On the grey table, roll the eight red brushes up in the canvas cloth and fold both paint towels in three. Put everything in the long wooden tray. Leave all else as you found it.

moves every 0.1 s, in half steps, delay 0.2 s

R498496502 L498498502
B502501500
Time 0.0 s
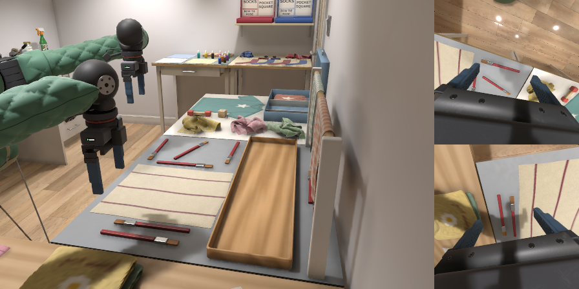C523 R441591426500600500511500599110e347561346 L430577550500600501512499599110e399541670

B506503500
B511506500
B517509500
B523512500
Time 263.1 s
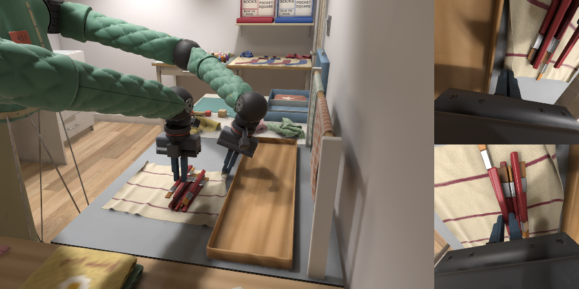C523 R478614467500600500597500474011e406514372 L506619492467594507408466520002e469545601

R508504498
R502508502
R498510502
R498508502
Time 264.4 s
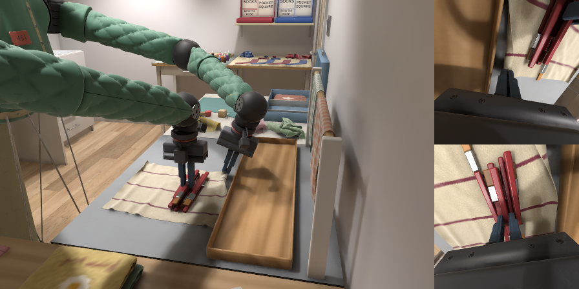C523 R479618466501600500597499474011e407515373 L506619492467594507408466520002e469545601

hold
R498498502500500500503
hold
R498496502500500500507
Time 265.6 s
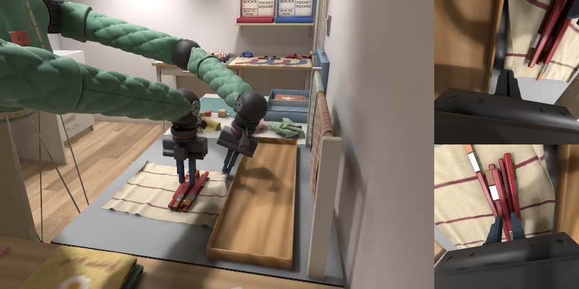C523 R479614466501600500597500474019e406514372 L506619492467594507408466520002e469545601

R494496554498498494500e538502530
R494496570498496490503
R494498582496496488500
R494498584496496488504
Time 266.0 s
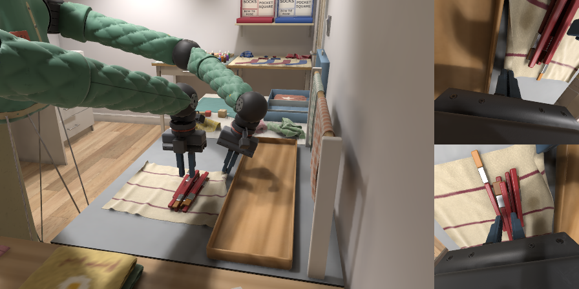C523 R479613476505600499597495475019e412513377 L506619492467594507408466520002e469546601

R494498574498496490500
R494498562498496490500e540510540
R496502540498498490500e530508532
R498508530498498492500
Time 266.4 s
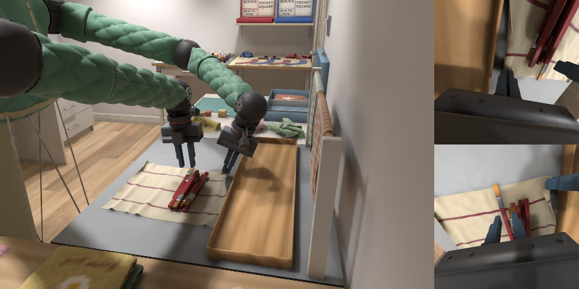C523 R478613490513599497597487478023e420515385 L506619492467594507408466521002e469545601

R498514520
R498512514500498496500
R498508508
hold
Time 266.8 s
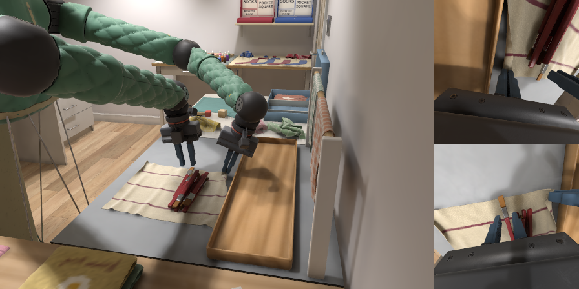C523 R478616495517599497596483479023e423517388 L506619492467594507408466520002e469545601

hold
hold
R498504502500500504500
R498510504500500508500
R498518506502500512500
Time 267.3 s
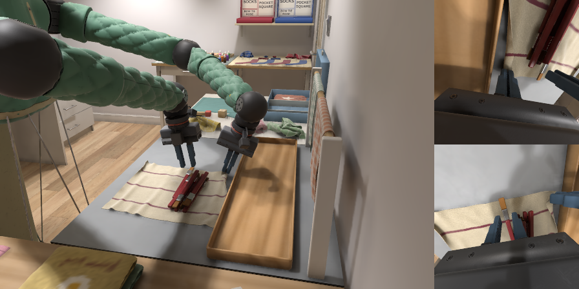C523 R478617495515599497597484480023e424517388 L506619492467594507408466520002e469545601

R498522508502500512500
R498520508502498512500
R500514506502498510500
hold
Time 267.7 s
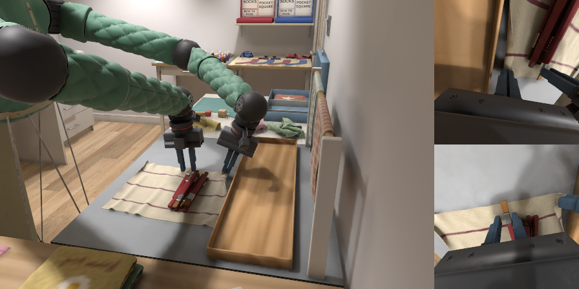C523 R478621496508600498598492480023e425520390 L506619492467594507408466520002e469545601

hold
hold
R498498502500500500495
hold
R498498502
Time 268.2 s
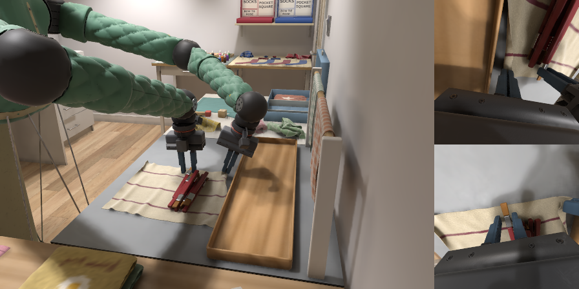C523 R478622497505600499598495480023e425521391 L506619492467594507408466520002e469545601

hold
hold
hold
R498498502500500500495
hold
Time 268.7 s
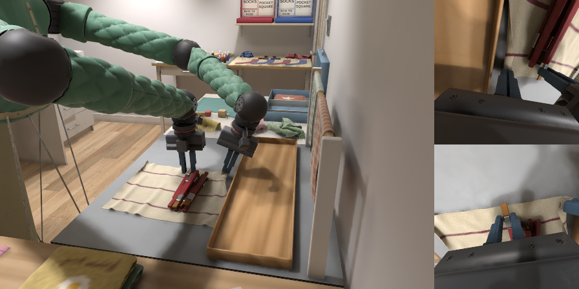C523 R478623497505600499598495480018e425521391 L506619492467594507408466520002e469545601

R498496502500500500496
hold
R498496502500500500496
hold
